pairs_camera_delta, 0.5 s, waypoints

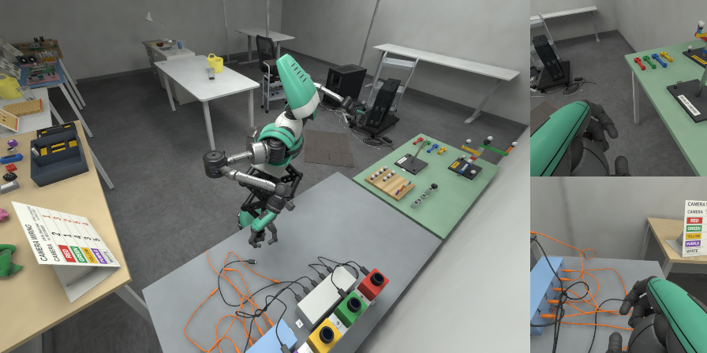R 0 260 819, 14 96 23, -95 20 -25, 14, tips 17 27 106, 17 68 107, 6 44 74, -10 40 66, -21 39 60. L 668 -343 1520, 31 89 33, -75 44 -50, 14, tips 17 -27 107, 17 -68 108, 6 -43 74, -10 -40 66, -21 -39 59. Base. Camera 1748, 2 -74 -68

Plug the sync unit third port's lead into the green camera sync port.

R: position x=+0 y=+0 z=+0 grip=+1 thumb thumb_x=-1 thumb_y=+0 thumb_z=-1 index index_x=+0 index_y=+0 index_z=+0 middle middle_x=+0 middle_y=+0 middle_z=+0 ring ring_x=+0 ring_y=+0 ring_z=-1 little little_x=+0 little_y=+0 little_z=+0 | L: position x=+0 y=+0 z=+0 grip=-1 thumb thumb_x=+0 thumb_y=+0 thumb_z=+0 index index_x=+0 index_y=+0 index_z=+0 middle middle_x=+0 middle_y=+0 middle_z=+0 ring ring_x=+0 ring_y=+0 ring_z=+0 little little_x=+0 little_y=+0 little_z=+0 | base forward=+38 left=+1 turn_left=-12.5
